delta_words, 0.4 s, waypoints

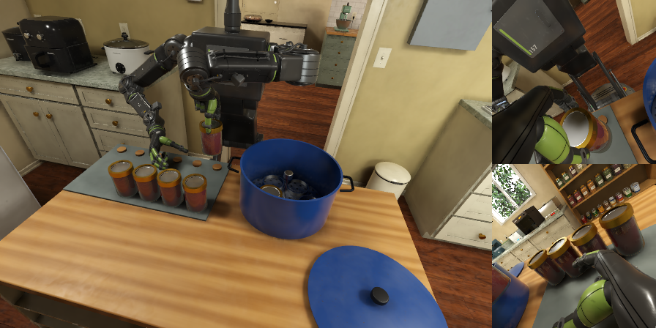R -227 515 701, 85 31 -43, -45 1 -89, 92, tips 15 -7 124, 24 100 125, 6 100 125, -10 41 65, -22 39 59. L -87 355 669, 1 100 -1, -8 -1 -100, 63, tips 12 -8 124, 25 -85 125, 7 -87 125, -10 -43 56, -22 -42 51. Base. Camera 596, 3 60 80, 100 -5 0

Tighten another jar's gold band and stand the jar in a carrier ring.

R left 92 up 3 away 6 cw 16 open 1t500499500i500500500m500500500r500500501l500500500 L right 74 up 58 near 35 ccw 46 close 15t504466494i497514499m500517497r500500500l500500500 B500500500
